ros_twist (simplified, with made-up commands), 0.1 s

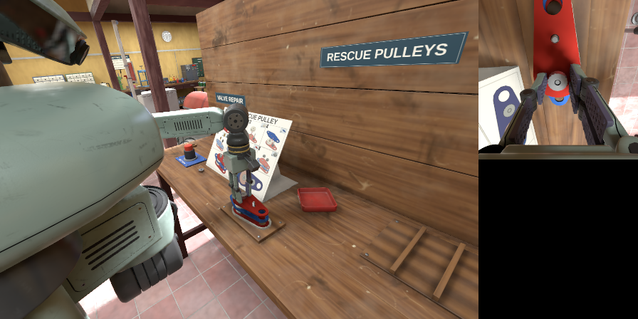R 573 34 79, 0 1 -100, -94 35 0, 32. Base. Camera 124 -324 467, 71 57 -42, 59 -80 -8

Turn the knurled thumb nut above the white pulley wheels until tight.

twist: {linear: {x: -0.001, y: 0.007, z: -0.001}, angular: {x: 0.04, y: 0.06, z: 2.00}}
gripper: {position: 0.032}
cmd_vel: {linear: {x: 0.000, y: 0.000}, angular: {z: 0.00}}
